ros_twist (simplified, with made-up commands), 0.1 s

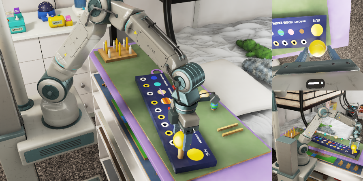R 357 -441 120, 0 1 -100, -18 -98 -1, 68. Base. Camera -49 -999 754, 34 76 -56, 91 -42 -1

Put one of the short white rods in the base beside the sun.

twist: {linear: {x: 0.009, y: 0.077, z: 0.177}, angular: {x: 0.00, y: 0.00, z: 0.38}}
gripper: {position: 0.068}
cmd_vel: {linear: {x: 0.000, y: 0.000}, angular: {z: 0.00}}
